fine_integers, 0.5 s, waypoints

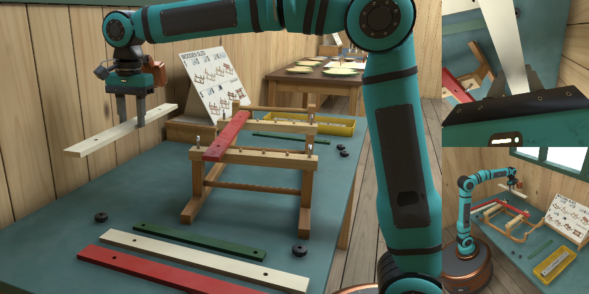R 756 -22 227, 1 0 -100, 100 -4 1, 41. Camera 275 813 482, 27 -91 -33, -96 -28 0
75563,-2200,22684,22641,21740,113,4135

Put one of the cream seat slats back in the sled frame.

58529,-15071,23090,21785,22565,49,3151
